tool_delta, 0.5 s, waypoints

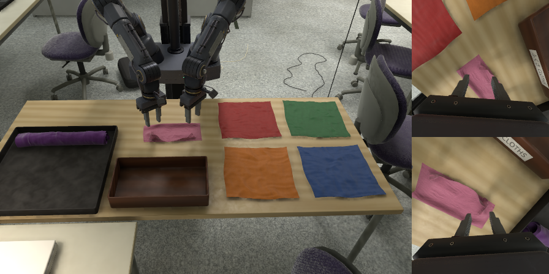R -207 837 1022, -2 100 -3, -77 -4 -63, 41. L -43 809 1021, -3 100 1, -59 -1 -81, 51. Base. Camera 927, 1 67 74, 100 -1 0

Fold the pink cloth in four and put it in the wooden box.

R507509509501499534497 L504515494504496547496 B500500500
